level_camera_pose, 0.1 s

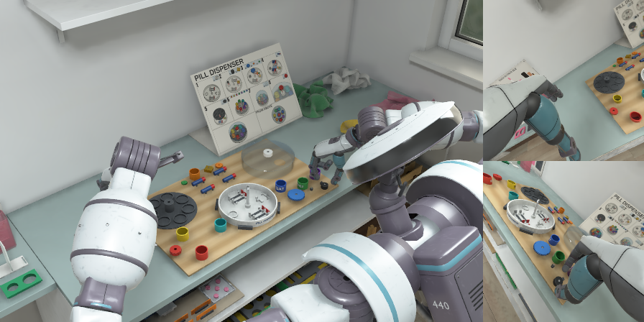R 271 1094 1394, 0 100 0, -91 0 42, 20, tips 21 30 153, 22 86 155, 9 54 93. L -268 859 968, 0 100 0, 65 0 -76, 119, tips 22 14 152, 30 -130 154, 6 -130 154. Base. Camera 1147, 0 59 80, 100 0 0
R568774599500600500409500542020t500500500i500500500m500500500 L433715492500600500565500424119t500500500i500500500m500500500 B500500500

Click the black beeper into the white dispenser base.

Rt499499500
